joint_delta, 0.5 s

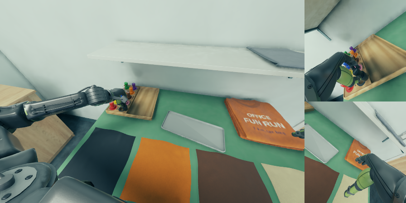R joints 30 126 -19 133 103 -47 34, 342 -358 224, 0 0 -100, 100 0 0, 96, tips 15 -12 123, 21 106 124, 4 106 125, -13 107 122, -28 104 102. L joints 63 80 -67 127 38 -62 66, 477 334 96, 24 2 -97, -96 -13 -24, 21, tips 15 -26 125, 24 -61 125, 7 -63 125, -10 -43 56, -22 -42 51. Torso joints 336. Base. Head 18 42. Camera 99 26 512, 71 23 -67, 31 -95 0

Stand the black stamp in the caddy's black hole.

L493526504480510523495485t502490498i498508498m500503499r500500500l501501501 B500500500
